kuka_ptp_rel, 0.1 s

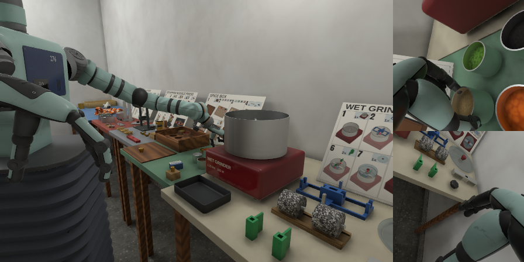R joints 31 140 -58 138 84 -13 45, 310 -429 261, 0 0 -100, 100 0 0, 81, tips 13 -10 103, 18 89 104, 3 90 105. L joints 51 38 -45 58 55 -53 25, 647 288 42, 6 20 -98, -97 26 0, 24, tips 13 -14 104, 12 -64 105, 5 -37 59. Torso joints 301. Base. Camera 445 -671 364, 10 97 -24, 99 -10 -2

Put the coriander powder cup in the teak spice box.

L: PTP_REL {A1 0.45, A2 1.41, A3 0.67, A4 2.71, A5 1.34, A6 -2.89, A7 1.28}
L: GRIP(9.2)
